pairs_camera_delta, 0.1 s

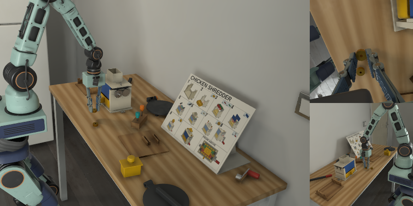R -300 21 1684, -6 90 42, 86 -16 48, 24. Base. Camera 827, 7 -90 -43

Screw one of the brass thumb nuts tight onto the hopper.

position x=+5 y=-52 z=-14 rotation rx=+0.5 ry=-3.5 rz=-1.5 grip=-24
